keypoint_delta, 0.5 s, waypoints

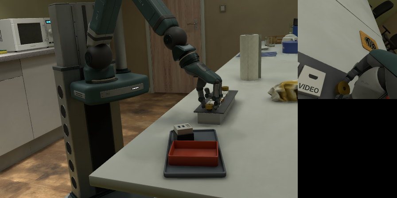R 171 259 905, 0 100 0, 71 0 -71, 12, tips 14 27 124, 16 64 126, 7 44 70. Base. Camera 318, -2 24 97, 100 8 0

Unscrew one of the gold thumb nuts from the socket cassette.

R500500501509501489491500507t492515499i508487497m500500499 B500500500
